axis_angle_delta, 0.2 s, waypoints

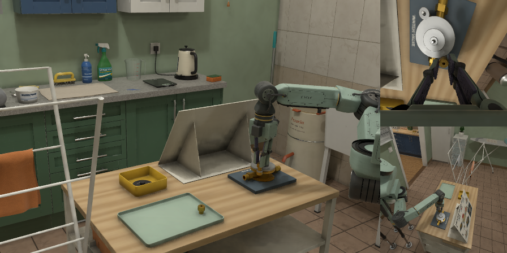R 611 -141 102, 0 0 -100, -98 21 0, 21. Base. Camera 95 1178 681, 50 -81 -31, -85 -53 3

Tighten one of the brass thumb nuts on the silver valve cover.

position: 0.0 0.0 0.0; rotation: -0.24 -0.02 -0.97 0.4; gripper: 0.0
base: 0.0 0.0 0.0
